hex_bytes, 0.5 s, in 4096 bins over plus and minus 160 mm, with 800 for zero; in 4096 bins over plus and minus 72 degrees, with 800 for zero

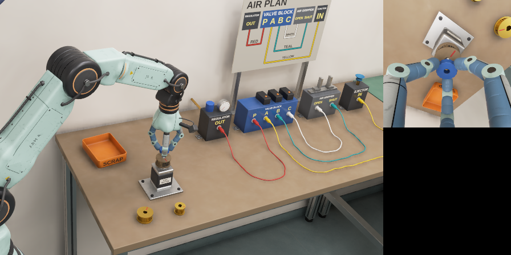R 26 1002 1368, 0 100 1, -86 1 -52, 26, tips 0 -21 146, 17 10 146, -18 11 146. Base. Camera 2031, 6 55 83, 99 -11 0

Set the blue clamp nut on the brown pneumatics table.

7A191A6B5805801920ECA800800800800800800800800800800800800
